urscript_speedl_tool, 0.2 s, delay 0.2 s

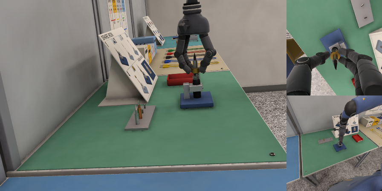R 158 209 1065, 0 100 0, -79 0 62, 25, tips 0 -24 176, 15 22 178, -15 24 178. Base. Camera 337, -3 26 96, 99 11 0

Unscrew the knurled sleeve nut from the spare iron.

speedl(in_tool([0.003, 0.002, 0.000, 0.03, 0.00, 1.79]), a=5)
rq_move(205)
set_thumb([0.000, 0.000, 0.000])
set_index([0.000, 0.005, 0.000])
set_middle([0.000, 0.000, 0.000])
set_base([0.000, 0.000, 0.00])
